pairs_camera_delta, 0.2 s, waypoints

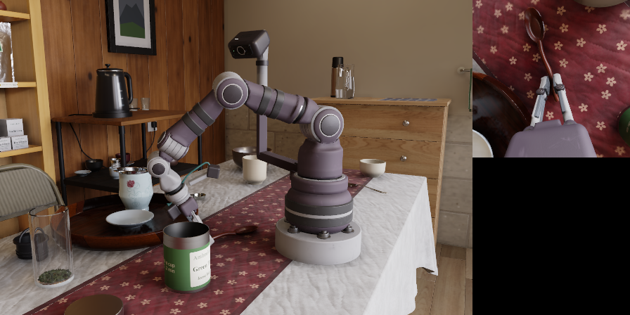R -65 163 863, 43 80 42, 53 15 -83, 8. Camera 339, 0 -98 -19

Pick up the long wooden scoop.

position x=+0 y=-11 z=-2 grip=-7
